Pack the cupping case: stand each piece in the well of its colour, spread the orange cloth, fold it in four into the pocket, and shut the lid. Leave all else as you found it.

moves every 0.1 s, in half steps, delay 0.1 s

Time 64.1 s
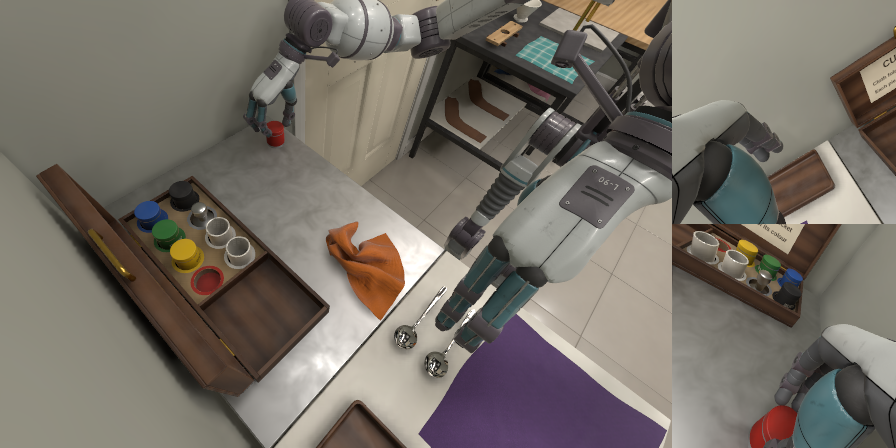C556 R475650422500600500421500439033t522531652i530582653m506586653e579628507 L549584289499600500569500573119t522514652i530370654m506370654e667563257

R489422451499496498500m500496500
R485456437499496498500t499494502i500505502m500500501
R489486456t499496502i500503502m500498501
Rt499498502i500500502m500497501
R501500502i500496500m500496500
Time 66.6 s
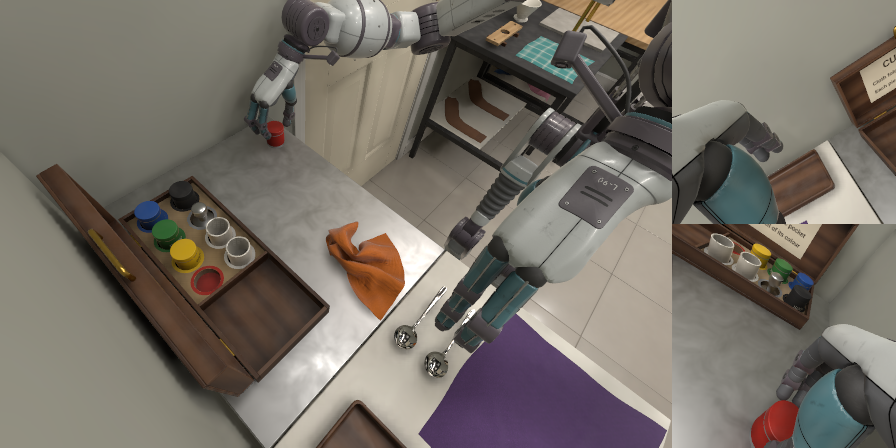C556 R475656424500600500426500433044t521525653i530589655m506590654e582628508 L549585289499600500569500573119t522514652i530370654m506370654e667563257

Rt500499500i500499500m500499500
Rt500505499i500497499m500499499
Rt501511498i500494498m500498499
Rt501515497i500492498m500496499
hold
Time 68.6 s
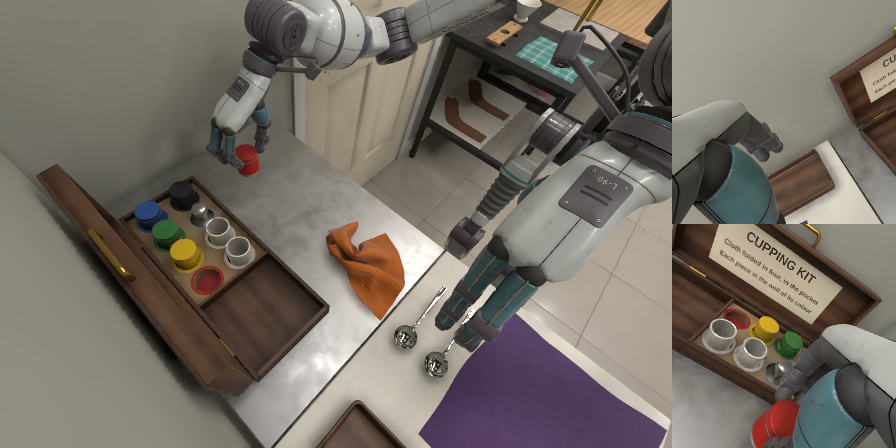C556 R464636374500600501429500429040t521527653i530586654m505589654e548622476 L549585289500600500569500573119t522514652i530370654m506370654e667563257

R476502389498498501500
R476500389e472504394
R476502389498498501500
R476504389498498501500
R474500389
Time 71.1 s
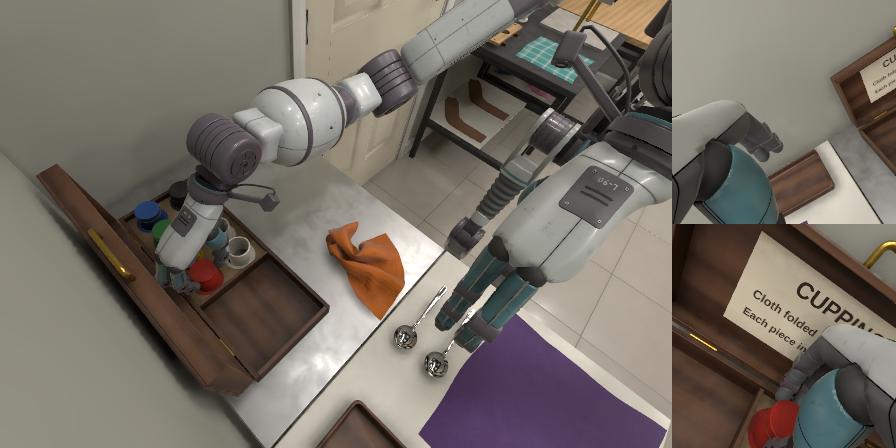C556 R452651316500600500432500426040t521527653i530586655m506589655e540619423 L549585289500600500569500573119t522514652i530370654m506370654e667563257

R500512500
R500512500
R500512500
R500510500
Rt501511498
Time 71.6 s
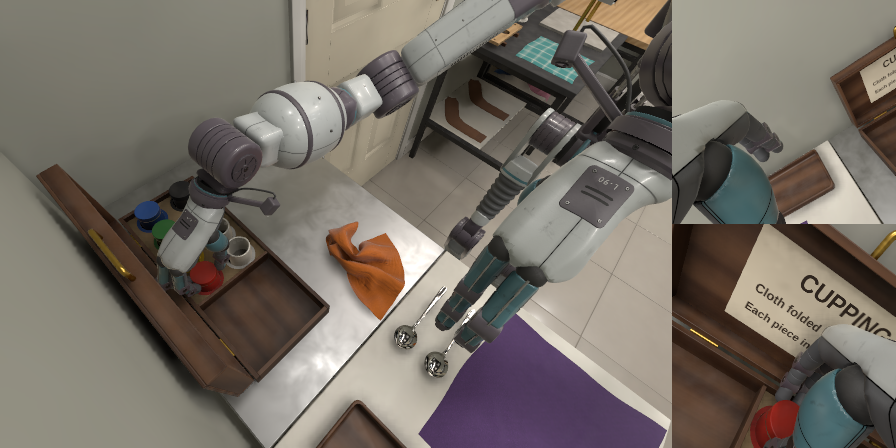C556 R452653316499600500432499426040t521527653i530586654m506588654e540619423 L549585289499600500569500573119t522514652i530370654m506370654e667563257

R500500500t501513498i500493499m500495499
hold
hold
hold
hold
hold
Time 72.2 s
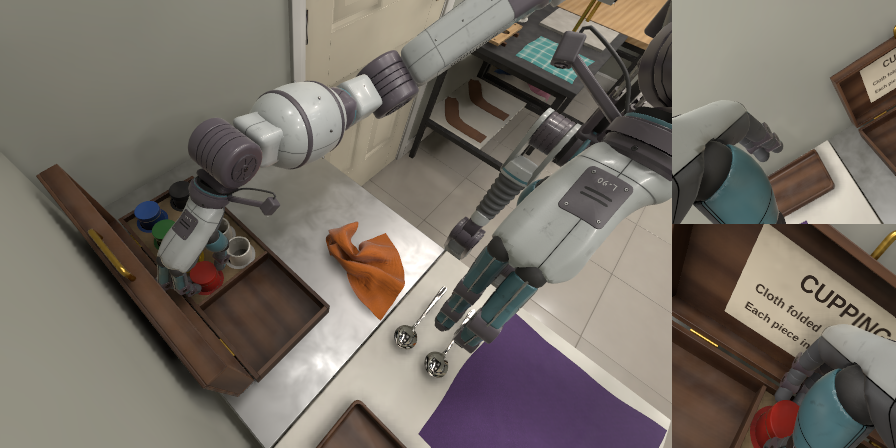C556 R452653316499600500432499426040t522527653i530586655m506588655e540619423 L549585289499600500569500573119t522514652i530370654m506370654e667563257

Rt500507499i500496499m500497499 L497514506500516500500t500497501i500503501m500503500
R501500502t500501500i500499500m500499500 L493532511500532500500t500494501i500506501m500507500
R504500502t500499500i500501500m500501500 L491548517500544500500t500491501i500509501m500510500
L489550518500550500500t500489500i500510500m500511500
R501500502t500499500i500501500m500501500 L489552520500552500500t500489500i500510500m500511500
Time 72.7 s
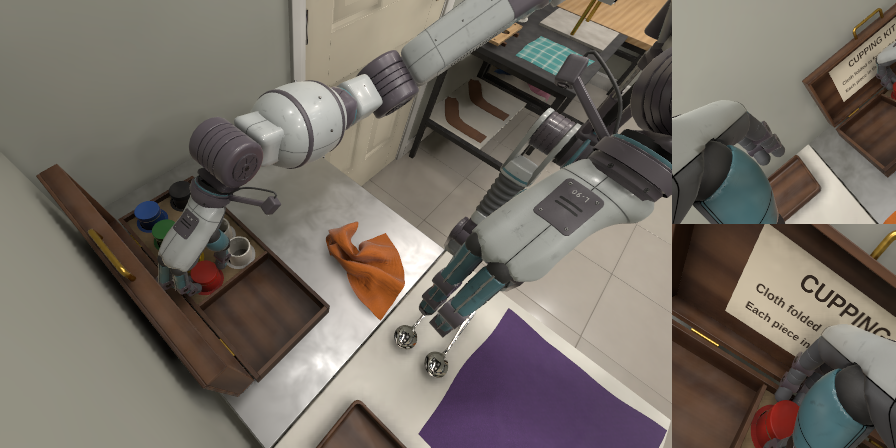C556 R452653317499600500432499426043t521526654i530588655m505590655e540620424 L548593292500600500586500552104t522504653i530380655m506380654e672568257

R501496502t500499500i500501500m500501500 L489554520502554499500t500489500i500510500m500511500e524522498
R500474500500498500500t500495500i500505500m500505500 L489554520503554501500t499489500i500511500m500511500e522520499
R503452501500494500500t500493500i500511500m500509500 L488554519501554502500t500489500i500511500m500511500
R530442508500492500500t500493500 L489556520501554502500t500489500i500511500m500511500
R565454518502488499500i500506500m500504500 L489556520500554500500t500489500i500511500m500511500
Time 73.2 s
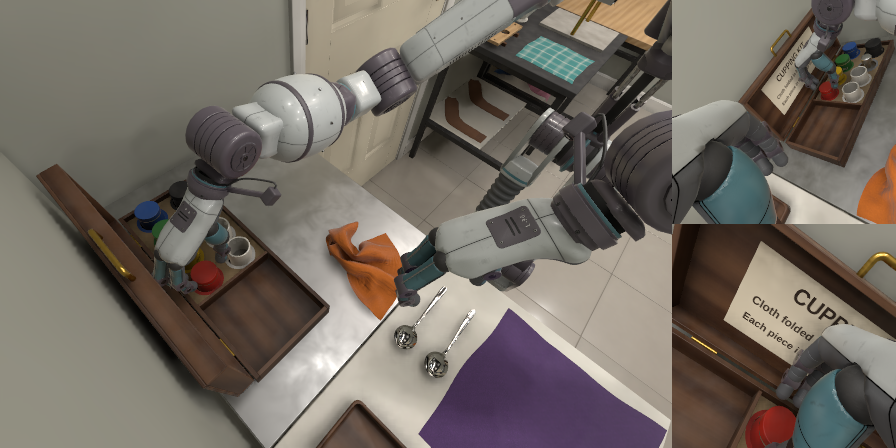C556 R454645317499600500435499424058t521520654i530597655m505598655e539618425 L544606297501600499600500507071t522488653i530397655m506397654e676573257

R594474527501488497500 L490554522502554499500t500490500i500511500m500511500
R606488532501488497500 L488552523502552499500t500491500i500511500m500511500
R612500535501488497500 L489552520502552499500t500491500i500505500m500505500
R613502533501488497500 L489554520500552500500t500498500i500505500m500505500
R611502534501488497500 L488554519500554500500t500498500
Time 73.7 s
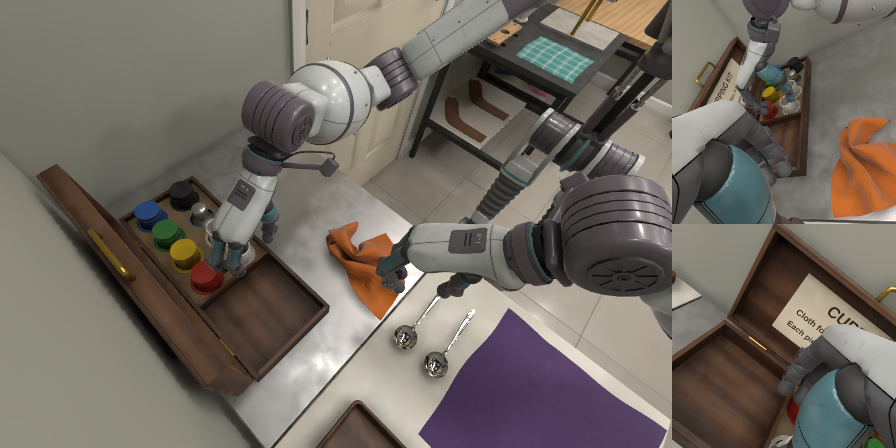C556 R480642325499600500443499418061t521518654i530599655m505599655e546627441 L542619302501600499592499461045t521474653i530410655m506409654e672579260

R611502534502488496500 L488554519502554499500m500501500
R612502535502488496500 L488554519502552499500t501490498i500507498m500503499e462518522
R612502535501488497500 L489554520500552500500t500498500i500500499m500501500
R612504535501488497500 L489552520500554500500t500496500i500502500m500502500
R611510534502488496500 L490550519500554500500t499503501i500496501m500499501
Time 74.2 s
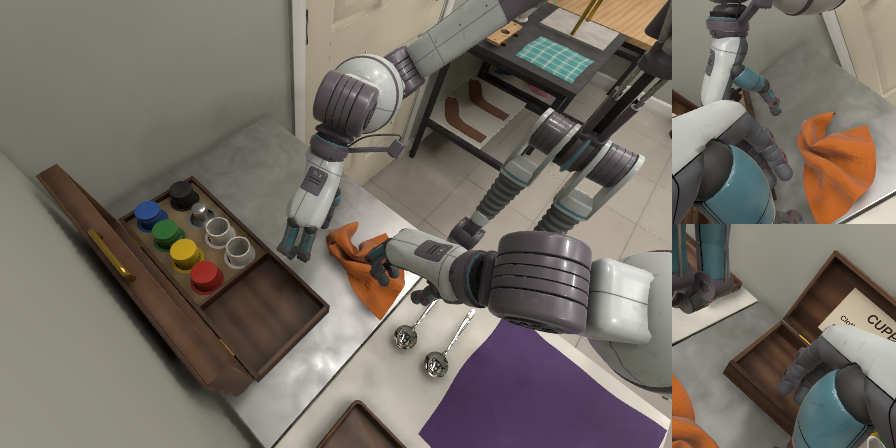C556 R508642335499600500452500413061t521518654i530599655m505599655e554634456 L538633307500600499565499424037t522471653i530414654m506413654e663585266

R611518534502486496500 L490548515499552498500m500499500
R608526533501486497500 L491548512499548498500
R606536532501488497500 L494556513499532498500
R600540531501490497500 L495562512500514500500e481520520
R584538526501490497500 L497558506
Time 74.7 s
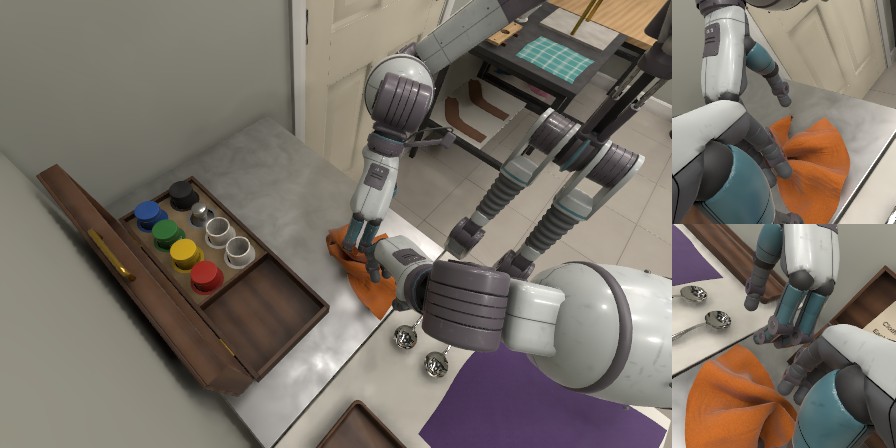C556 R535649343500600501461501408061t521518654i530599655m505599655e565638470 L536647311501600499536499407040t521472653i530412655m506412654e653590273

R561528518502492499500 L498542501
R531514510 L500524500
R511506503
hold
hold
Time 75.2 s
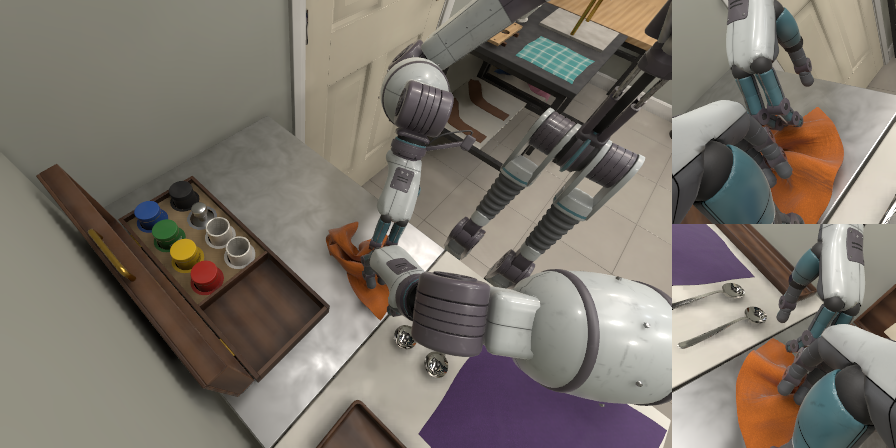C556 R543653346500600502464502407061t521518654i530599655m505599655e569639474 L536653311500600499536499407040t521472653i530412655m506412654e652592274

hold
R498514497t500505500i500496500m500496500 L493512508
R496528493t500507500i500494500m500494500 L488524516
R495542491499500498500 L488538519
R493542492t500505500i500494500m500494500 L489542513500502500500
